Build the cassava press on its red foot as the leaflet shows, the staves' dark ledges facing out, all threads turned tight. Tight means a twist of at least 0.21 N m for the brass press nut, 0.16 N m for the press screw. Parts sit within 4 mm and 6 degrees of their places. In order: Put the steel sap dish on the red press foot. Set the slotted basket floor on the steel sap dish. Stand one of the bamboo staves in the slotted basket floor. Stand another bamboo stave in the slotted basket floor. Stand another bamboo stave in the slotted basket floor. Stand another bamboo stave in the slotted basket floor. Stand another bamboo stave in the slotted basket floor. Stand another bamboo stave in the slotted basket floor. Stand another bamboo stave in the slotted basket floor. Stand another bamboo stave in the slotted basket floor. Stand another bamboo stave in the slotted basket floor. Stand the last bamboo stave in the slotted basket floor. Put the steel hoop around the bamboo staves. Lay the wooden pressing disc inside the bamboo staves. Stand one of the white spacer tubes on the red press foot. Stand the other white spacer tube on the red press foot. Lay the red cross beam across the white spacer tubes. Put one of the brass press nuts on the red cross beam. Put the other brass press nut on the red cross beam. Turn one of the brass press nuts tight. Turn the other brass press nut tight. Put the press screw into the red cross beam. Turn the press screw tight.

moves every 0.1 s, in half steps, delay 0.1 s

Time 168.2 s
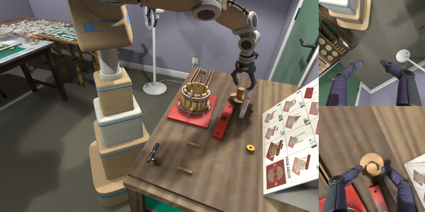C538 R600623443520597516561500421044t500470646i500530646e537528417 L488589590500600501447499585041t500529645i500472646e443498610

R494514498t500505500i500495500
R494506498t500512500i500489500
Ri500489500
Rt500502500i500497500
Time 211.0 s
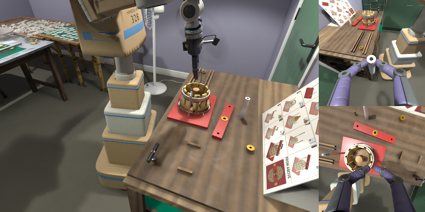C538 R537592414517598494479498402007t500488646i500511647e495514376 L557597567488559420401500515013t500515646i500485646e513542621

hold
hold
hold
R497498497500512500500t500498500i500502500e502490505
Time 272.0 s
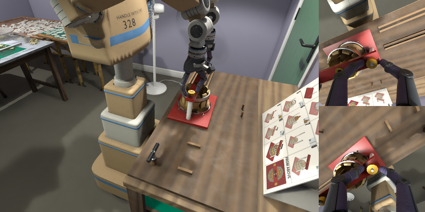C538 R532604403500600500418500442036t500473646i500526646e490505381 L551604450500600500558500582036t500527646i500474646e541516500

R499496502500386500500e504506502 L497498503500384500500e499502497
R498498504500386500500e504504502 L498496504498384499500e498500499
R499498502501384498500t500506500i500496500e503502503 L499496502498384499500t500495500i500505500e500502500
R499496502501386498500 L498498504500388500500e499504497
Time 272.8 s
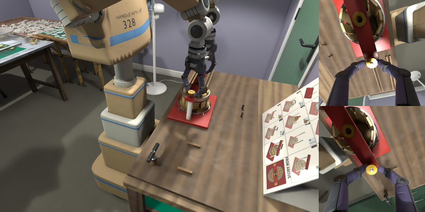C538 R532604403500600500559501420026t500479646i500522646e490503382 L551604450500600500417500556026t500521646i500479646e542518500

R497498501500592500500t500511495i500486494 L497498501500590500500t500485494i500522491
R497498501500610500500t500510496i500489495 L497498503500608500500t500481492i500527488
R497496501500614500500t500512496i500486494 L497496503498614499500
R497496503497612501500t500517493i500478490 L497496503500612500500
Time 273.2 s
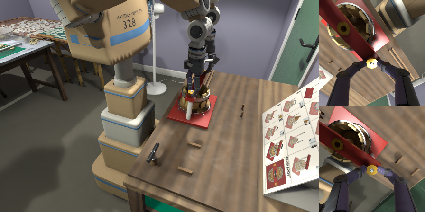C538 R532604403500600501508501400022t500480645i500519646e490506379 L551604450500600500459500591020t500519645i500482646e541515500

R497496503497612501500t500518493i500476489 L497496503500612500500t500483493i500525489
R497496503500616500500t500519492i500474488 L497496503500616500500e486478492
R497496503500614500500 L496496505500614500500i500524490
R497496503500612500500 L496496505500614500500e493494495
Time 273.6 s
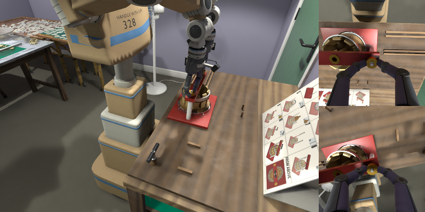C538 R532604403500600500429500429021t500482645i500519646e490511377 L551604449500600500542500591020t500518645i500482646e539511499

R497496503499612502500t500518493i500474489e504514500 L496496505500614500500t500484494e499504497
R496496505499612502500e506502507 L496496505500612500500i500523490e500506496
R498496506499614502500 L496496505500612500500t500485494e500506496
R498496506500612500500t500517493i500476489e504502506 L498496506500612500500i500521491e501506498
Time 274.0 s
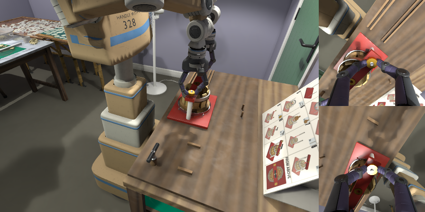C538 R532604403500600500400500508020t500482645i500519646e490514375 L551604449500600500597500525020t500519645i500482646e538509499

R498496506500614500500t500516494i500478491 L498498506500614500500t500486495i500520492
R500496506500614500500t500515494i500479491e504502506 L498498506500614500500e497502497
R500496506500614500500i500480492e504494510 L498496506500612500500i500519492e503508499
R500496506499612502500t500514494 L500498506500610500500t500487495i500518493e503508499
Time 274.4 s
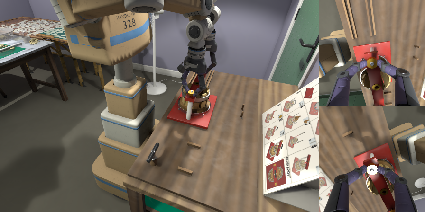C538 R532604403500600500442500581021t500482646i500519646e490514375 L551604449500600500582500442020t500519646i500482646e538509499

R500498504500614500500i500481492e504502506 L500498506500614500500i500517493e500506496
R502496505500614500500t500514495 L500496506500614500500e499504497
R502496505500614500500e503502503 L500496504498614499500t500488495i500516494e499502497
R502496505500614500500t500515494i500480492e501502503 L500498504498614499500e498500495
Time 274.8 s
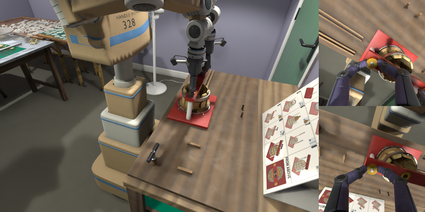C538 R532604403500600500524500597021t500481646i500519646e491514376 L551604450500600500510500401021t500519646i500482646e538509499

R501496503500616500500e501500503 L500498504500616500500e498502495
R501496503500616500500e502502501 L500496504501614498500e498506495
R501496503500616500500t500515494i500482493e501498503 L498496504500614500500t500486495i500518493e501506498
R501496503499614497500 L498498504500614500500
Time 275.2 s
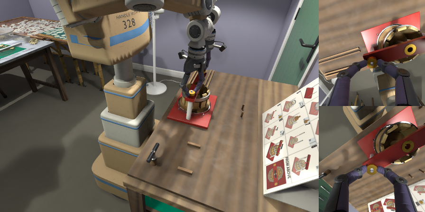C538 R532604403499600500590501544021t500481646i500518646e491514376 L551604450500600500431500428021t500519646i500482646e538509499

R502496501498606499500t500511496i500486495e502512496 L498498504500606500500t500489496i500514495
R502496501500570500500t500504499i500495499 L498496504500570500500t500497499i500505499
R501498503501526498500t500499500i500501500 L498496504498524499500t500502500i500499500
R499496502t500497500i500503500 L498498504498506499500t500504500i500497500
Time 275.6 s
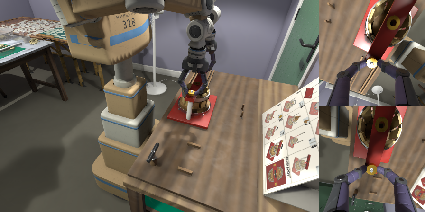C538 R532604403499600500597501475022t500480646i500518646e491516376 L551604450500600500400500491021t500519646i500482646e537507498

Rt500496500i500505500 Lt500505500i500495500
R499498502t500495499i500507500 Lt500506500i500493500
Rt500495499i500505500 Lt500504500i500495500
Rt500498500
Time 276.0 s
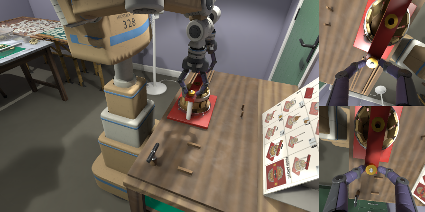C538 R533604403500600501596500472031t500476646i500523646e491516375 L551604450500600500400500494031t500525646i500477646e537507499

hold
R497496503500474500500 L499496502500474500500
R497496503500428500500 L499496502500428500500
R498498504498398499500e503480514 L498498504500398500500
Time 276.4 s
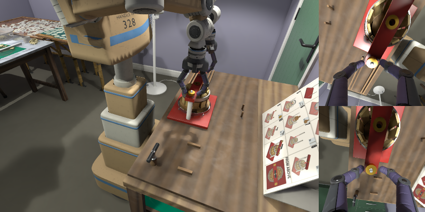C538 R532604403500600501598500480036t500474646i500526646e491516375 L551604450500600500401500486036t500527646i500474646e537507499

R498498504498386499500 L498498504500386500500
R499496502500386500500 L496498505500386500500
R497496501500386500500 L497498503500386500500
R497496503500386500500e500478515 L498498504500386500500
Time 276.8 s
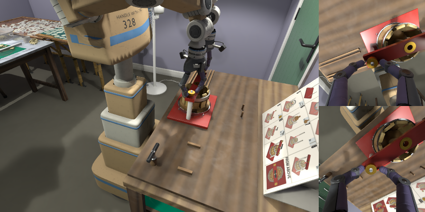C538 R533604403500600500582500557036t500474646i500526646e491511377 L551604450500600500443500418036t500527646i500474646e540512500

R497498503500384500500 L497498503500386500500
R497498503500386500500 L497498503500386500500e502516496
R497496501500386500500 L497498503500386500500e498506495
R497496501500386500500e501494507 L497496503500388500500e498502495
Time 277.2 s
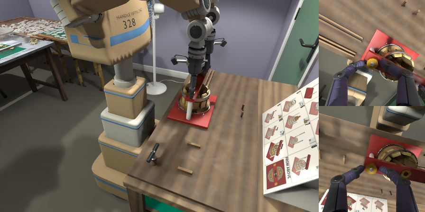C538 R532605404500600500509500600036t500474646i500526646e490507380 L551605450500600500526500403036t500527646i500474646e542516501

R497496503501384498500e503506499 L497496503500384500500e498502495
R497498501501386498500e502508496 L499498502500384500500e498506495
R497498501500386500500 L497498501500386500500e496502494
R497498501500386500500e504506502 L497498503500386500500e496500494
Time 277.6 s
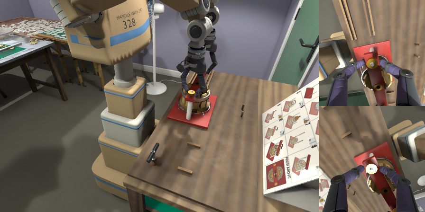C538 R532604403500600500430500572036t500474646i500526646e490506380 L551604450500600500590500456036t500527646i500474646e542517501

R497496501500388500500 L498498504500388500500e499504497
R497498501500386500500e504506502 L499498502500386500500e499506497
R498496504501386498500 L498496504500386500500e499504497
R499496502501386498500e502504501 L497498503500386500500e497500497
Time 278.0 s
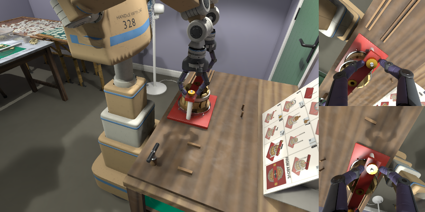C538 R532604403499600500400499492036t500474646i500526646e490506380 L551604450500600500591500541036t500527646i500474646e542517500

R497498501498386499500e503508499 L497498503499386502500e497500497
R497498501500386500500 L499496502500386500500e499504497
R499498502500384500500e504502502 L499496502500384500500e498506499
R499496502501388498500e502510496 L497498503500388500500e499502497
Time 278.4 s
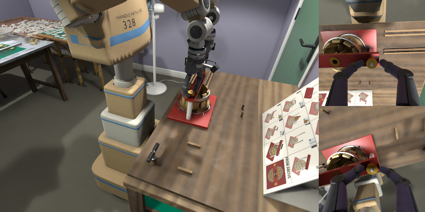C538 R532604403499600500442500418036t500474646i500526646e490505381 L551604450500600500527500596036t500527646i500474646e542517500

R497498501501388498500 L498498504500388500500e498498499
R497496501500386500500t500505500i500496501e503494510 L498498504498386499500t500496500i500505500e501502498
R497496503500384500500 L498498504498384499500
R498498504500410500500t500505500 L498498504500410500500t500496500
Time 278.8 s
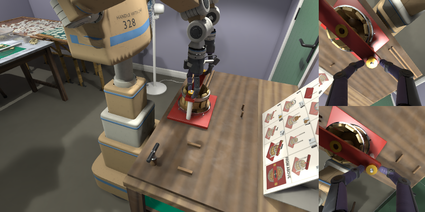C538 R532604403500600500524500403034t500474646i500525646e490505381 L551604450500600500445500584035t500526646i500475646e542516500

R499498502500456500500t500504500i500495500 L498498504500456500500t500496500i500504500
R499496502500512500500t500505499i500492498 L497498503500512500500t500496500i500503500
R497496501500570500500t500512496i500483494 L497498503500570500500t500498499i500504499
R497498501500604500500t500515494i500479491 L497496501500604500500t500493498i500513496e490478494
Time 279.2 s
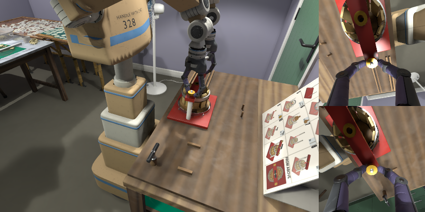C538 R532604403499600500556501417024t500480646i500520647e490504382 L551604450500600500420500560025t500521646i500480647e542519500

R497498501498616499500t500513494i500481492 L497496501500614500500t500486494i500523490
R497498501498614499500t500513495 L497498503500614500500t500482492i500528487
R497496503500614500500t500514495i500481493 L497498503500616500500i500526488
R497496503500614500500t500516494i500478491 L497496503500614500500t500482493i500527488e485476494
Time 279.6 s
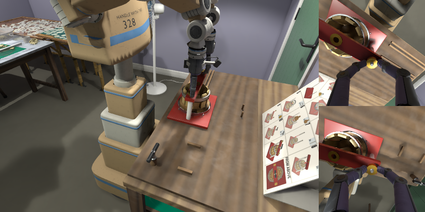C538 R532605403500600500476500403021t500481645i500518646e490508379 L551605449500600500490500599021t500519645i500482646e540514500

R497496503499614502500i500477490 L496496505500612500500
R497496503499614502500t500515494i500478491e505518498 L496496505500614500500e493490497
R496498505500614500500t500514495 L496496505500614500500e499502497
R496496505500614500500i500480492 L496496505500614500500e501506498
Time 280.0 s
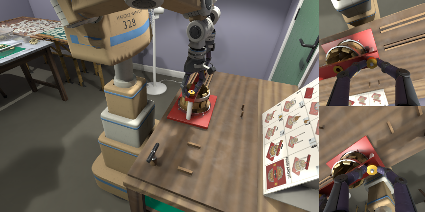C538 R532605403500600501411500455020t500482645i500519646e490513376 L551605449500600500569500572021t500519645i500482646e538509499

R498496506499614502500t500513495e505506504 L498496506500614500500e501506498
R498496506499614502500i500481493 L498496506500614500500e501506498
R500496506498612499500t500513495i500482493e504500506 L498496506500612500500
R500498506500614500500e503496508 L498496506500612500500t500483493i500525489e499502497
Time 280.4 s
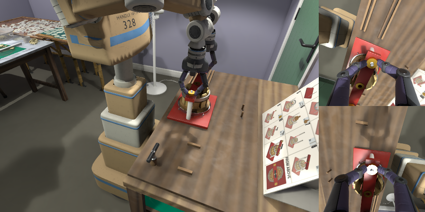C538 R532605403500600500408499539021t500481646i500518646e490515375 L551605449500600500600500494021t500519645i500482646e538510499

R500496506500614500500t500512496e504500506 L498496506500612500500e503508499
R500496506500614500500e504502506 L500498506500614500500t500483494i500523490e501506498
R502496505500614500500i500483494e505502504 L500498504500616500500t500484494e500506500
R502496505500612500500e505502504 L500496504500614500500i500522490e499506497
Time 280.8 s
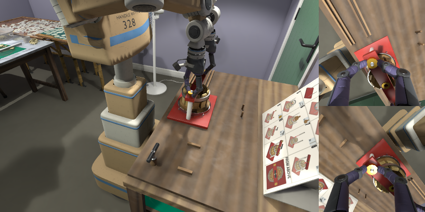C538 R532605403500600500471500596021t500481646i500518646e490514376 L551605450500600500560500420021t500520645i500483646e538509499

R502498505500614500500e503504503 L500498504500612500500t500485494i500521491e499502497
R503498503500614500500t500511496i500485495e503502503 L498498504498612499500e499502497
R501496503500614500500i500486495e502502501 L498496504500614500500i500520492e497502497
R501496503500614500500t500510496i500487495e501500503 L500496504500614500500e499504497
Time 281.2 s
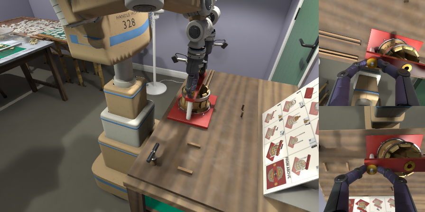C538 R532605403499600500554500584021t500481646i500518646e491514376 L551605450500600500478500402021t500520645i500483646e538509499

R502498501500614500500i500488496e502502501 L498498504500614500500e499504497
R502498501498612499500t500510497e502504501 L498498504500612500500
R500496500498614499500e502504501 L498498504500614500500
R499496502500592500500t500505498i500494498 L498496504498592499500t500493498i500510497
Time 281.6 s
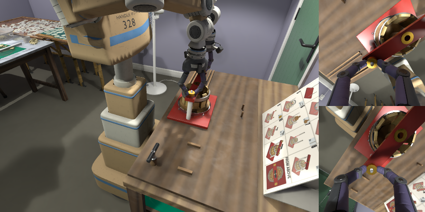C538 R532605403499600500599501515021t500480646i500518646e491515376 L551605450500600500412500453021t500520645i500482646e538509499

R499498502501544498500t500500499i500499500 L498496504498544499500t500501500i500501500
Rt500498500i500502500 L498498504500512500500t500502500i500498500
R499496502498502499500t500496500i500504500 Lt500504500i500496500
Rt500495500i500507500 Lt500506500i500493500
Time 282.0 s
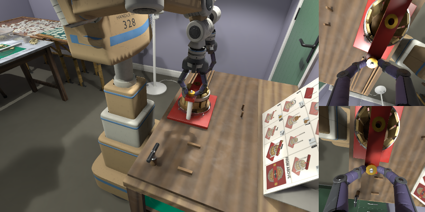C538 R532605403500600501596500472024t500478646i500519646e491516375 L551605450500600500400500494024t500522646i500481647e536506498

Rt500494500 Lt500506500i500493500
Rt500497500 Lt500503500i500496500
hold
R497498503500474500500t500501500 L499496502500474500500t500499500
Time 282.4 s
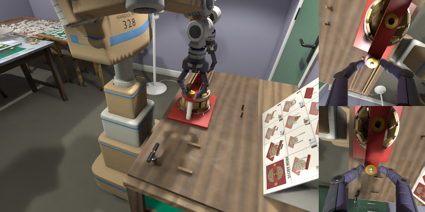C538 R533605403500600500596500472036t500473646i500525647e491516376 L551605450500600500400500494037t500528646i500474647e536506498

R497498503500428500500 L499496502500428500500
R497498503500396500500e502482512 L498498504500396500500
R499496502500388500500 L496498505500390500500
R499496502500386500500 L498498506500386500500
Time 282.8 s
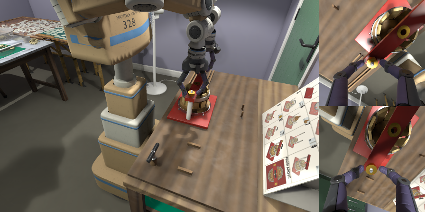C538 R532605403500600500598500518036t500473646i500526647e491513376 L551605450500600500414500450036t500527646i500474647e538509499

R497496503500388500500e499478513 L497498503500388500500
R497498503500386500500 L497498503500386500500
R497496503500388500500 L497498503500388500500
R499496502501386498500 L497498503500386500500
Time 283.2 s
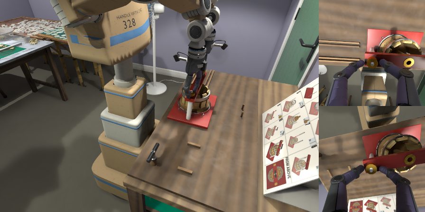C538 R532605403500600500550500587036t500473646i500526647e490509379 L551605450500600500482499402036t500527646i500474647e541514500

R497498501500386500500 L498498504502386501500e500512496
R497498503500384500500e502498505 L497498503502384501500e496504494
R497496503500386500500 L497496503501386498500e496500494
R497498501500384500500e503506499 L497496501501384498500e497502497
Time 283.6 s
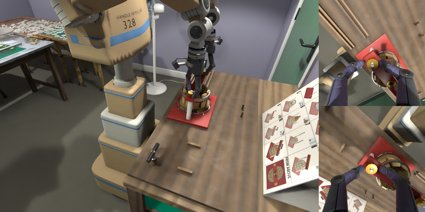C538 R532605403500600500467500594036t500473646i500526647e490506381 L551605450500600500563500422036t500527646i500474647e542517501

R497498501500384500500e502510496 L497498501500384500500e498502495
R497498501500388500500e503506499 L497498501499388502500e497504497
R499496502501388498500e502504501 L498498504500388500500e497502497
R499496502501388498500 L498498504500388500500e499504497
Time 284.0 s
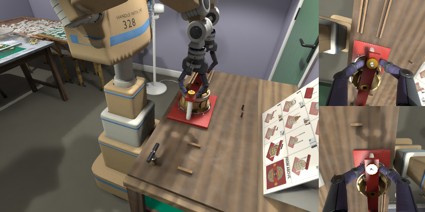C538 R532605403499600500406499535036t500473646i500526647e490506380 L551605450500600500600500499036t500527646i500474647e542517500

R497496501500384500500e503502503 L497496501500384500500e499504497
R497496503500384500500 L498496504500384500500e498504495
R497498501501388498500e502506501 L498498504500388500500e498498495
R497498501501384498500e503508499 L497498503500384500500e499500497
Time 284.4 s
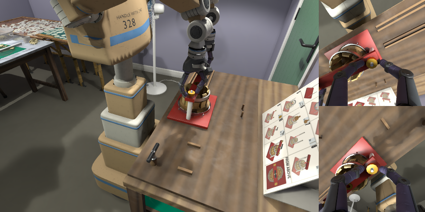C538 R532605403499600500412500452036t500473646i500526647e490505381 L551605450500600500566500575036t500527646i500474647e542517500

R497498501500386500500e503504503 L497498501500386500500e501506498
R499498502500388500500e505504504 L499498502500388500500e498504499
R499496502501386498500e504506502 L498498504500386500500e499500497
R498496504501386498500t500505500i500495500e502504501 L498498504498386499500t500496500i500505500
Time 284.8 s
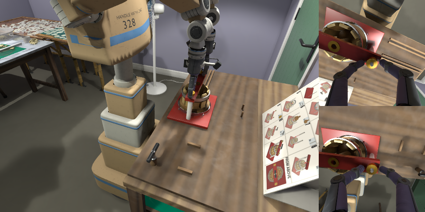C538 R532605403499600500480500402036t500473646i500526647e490506380 L551605449500600500485500599036t500527646i500474647e541517500

R498498504501386498500 L498498504498388499500e504510502
R499498502500410500500t500505500 L498498504500410500500t500496500i500505500
R497496501498456499500t500505500i500495500 L498496504500454500500t500496500i500505500
R497496501498514499500t500505498i500493498 L497498503500512500500t500496500
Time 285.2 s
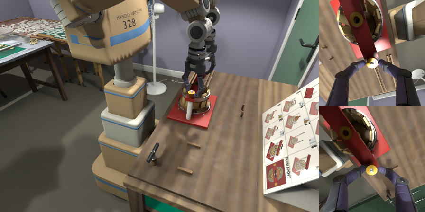C538 R532605403500600501557501418027t500478646i500522647e490505381 L552605450500600500419500559028t500523646i500478647e542518500

R497498501500570500500t500511496i500484494 L497498503500570500500t500498500i500505499e492482494
R497498501500602500500t500517493i500476489 L497498501500604500500t500491497i500515494
R497498501500612500500t500517493i500476489 L497496501500612500500t500484494i500525489
R497496501500612500500t500519492i500474488 L497496503500612500500t500483493i500526488
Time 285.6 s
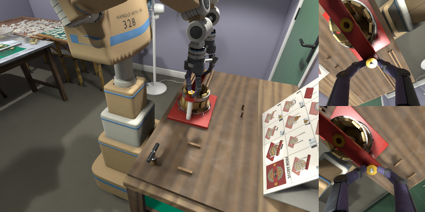C538 R532605403500600500519500402021t500481645i500518646e490507380 L552605450500600500449500586024t500521646i500481647e541515500

R497496503500614500500 L495496502500614500500t500483493i500526489
R497496503500614500500i500475489 L495496502500614500500
R497496503499616502500t500518493 L496496505500616500500i500525490
R497496503499612502500 L496496505500612500500t500485494i500524490e496496498
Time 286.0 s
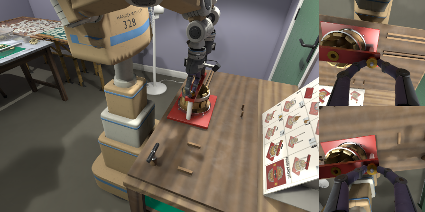C538 R532605403500600501446501416020t500482645i500518645e490512376 L552605449500600500522500598021t500520645i500482646e539511499

R498496506500612500500e504514500 L496496505500612500500i500523490e500504500
R498496506500612500500t500516493i500476489e505504504 L496496505500612500500t500486495i500522491e501506498
R498496506499614502500i500477490e504502506 L497496507500614500500t500487495i500521491
R498496506499614502500t500515494i500477491e506502507 L497496507500614500500i500520492e497502497
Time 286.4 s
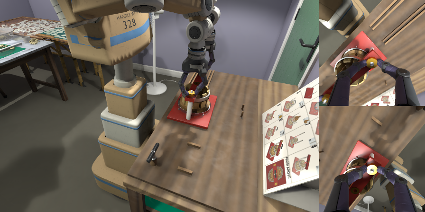C538 R532605403500600501400500497020t500482645i500518646e490514375 L551605449500600500593500536021t500520646i500482646e539510499

R500496506500612500500i500478491e504500506 L498496506500612500500t500488495i500519492e502510496
R500498506500612500500e504502506 L498498506500612500500t500488496i500518493e502508496
R500496506500614500500e504502506 L498496506500614500500i500517493e499504497
R500496506500616500500e504504506 L500496506500616500500t500488496e499504497
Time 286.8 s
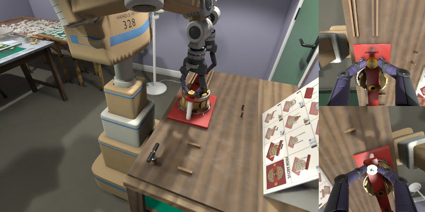C538 R532605403500600500432500574020t500482645i500518646e490514375 L551605449500600500588500453021t500520646i500482646e539510499

R500498504500614500500e504502506 L500498504500614500500e499502497
R502496505500614500500t500514494 L500496504498614499500t500489496i500515494e499500497
R502496505500612500500e504502506 L500496504498612499500e499502497
R502498505500614500500e502500505 L500498504501614498500e500506496
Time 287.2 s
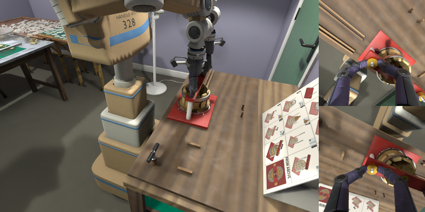C538 R532605403500600500513500599020t500481645i500518646e491515376 L551605450500600500521500402022t500520646i500482646e539509499

R501496503500614500500e502498505 L498496504501614498500e500506496
R501496503500614500500i500480492 L498496504500614500500e499502497
R501496503500612500500e503502503 L498498504500612500500e499502497
R502496501500614500500 L499496502500614500500
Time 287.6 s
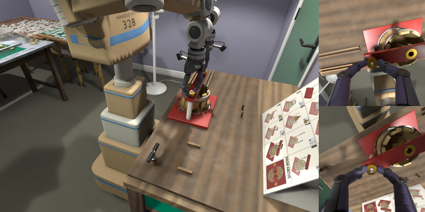C538 R532605403500600500584500554020t500481646i500517646e491515376 L551605450500600500439500421022t500521646i500482646e539510499

R500496500500616500500e503512499 L499496502500616500500e492492494
R500498500498590499500t500508498i500490497 L498496504500590500500t500494498i500508497
R499496502498546499500t500501500i500500501 L498496504500544500500t500501500i500501500
Rt500498500i500502500 L498496504500514500500t500502500i500498500
